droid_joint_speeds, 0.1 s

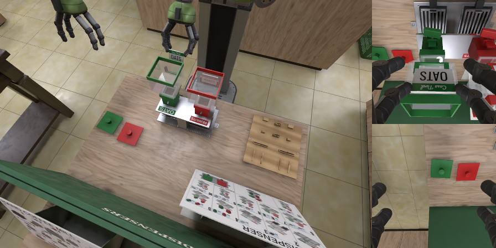R joints 30 -16 83 59 63 -140 -62, 499 -394 1138, 31 0 -95, 0 100 0, 114, tips 19 -66 147, 18 65 147, -18 65 147, -18 -65 147. L joints -55 -35 76 79 22 -127 1, 386 -72 1089, 48 0 -88, 2 100 1, 70, tips 19 43 146, 18 -43 146, -18 -36 147, -18 35 148. Torso joints 841. Base. Camera 862 152 1575, -37 -17 -91, -35 94 -4

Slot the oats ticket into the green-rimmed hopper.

[0.00, -0.01, 0.01, 0.01, 0.01, -0.01, 0.00, 0.09, 0.000, 0.000, 0.000, 0.000, 0.000, 0.000, 0.000, 0.000, 0.000, 0.000, 0.000, 0.000, 0.05, 0.09, -0.01, -0.08, -0.01, 0.04, -0.06, 0.44, 0.000, 0.000, 0.000, 0.000, 0.000, 0.000, 0.000, 0.000, 0.000, 0.000, 0.000, 0.000, 0.000, 0.000, 0.000, 0.00]
